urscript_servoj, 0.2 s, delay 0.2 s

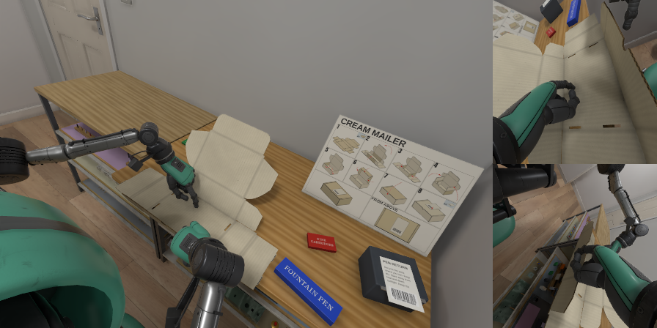R joints -17 27 -5 137 51 -71 -76, 332 -122 819, 44 3 -90, -2 100 2, 0, tips 33 78 94, 26 108 122, 6 40 64, -10 37 59, -22 37 55. L joints 31 27 -36 98 51 -75 -32, 462 76 778, -4 11 -99, -37 92 11, 0, tips 32 -78 95, 28 -112 120, 6 -40 64, -10 -37 58, -22 -38 55. Torso joints 257. Base. Camera 103 -330 1354, 70 36 -62, 55 -82 14
servoj([-0.2932, 0.4757, -0.0943, 2.3924, 0.8832, -1.2435, -1.3185]) # right
rq_move(255) # right
set_thumb([0.033, 0.078, 0.094]) # right
set_index([0.026, 0.108, 0.122]) # right
set_middle([0.006, 0.040, 0.064]) # right
set_ring([-0.010, 0.037, 0.059]) # right
set_little([-0.022, 0.037, 0.055]) # right
servoj([0.5327, 0.4712, -0.6337, 1.7144, 0.8981, -1.3120, -0.5529]) # left
rq_move(255) # left
set_thumb([0.032, -0.078, 0.095]) # left
set_index([0.028, -0.112, 0.120]) # left
set_middle([0.006, -0.040, 0.064]) # left
set_ring([-0.010, -0.037, 0.058]) # left
set_little([-0.022, -0.038, 0.055]) # left
set_torso([0.257])
set_base([0.000, 0.000, 0.0000])

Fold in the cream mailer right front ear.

servoj([-0.3694, 0.5878, 0.1462, 2.3461, 1.1833, -1.3211, -1.5151]) # right
set_index([0.028, 0.110, 0.122]) # right
set_middle([0.006, 0.041, 0.064]) # right
servoj([0.5442, 0.4674, -0.6597, 1.6976, 0.8705, -1.3400, -0.5462]) # left
set_index([0.029, -0.093, 0.126]) # left
set_ring([-0.010, -0.038, 0.058]) # left
set_torso([0.255])
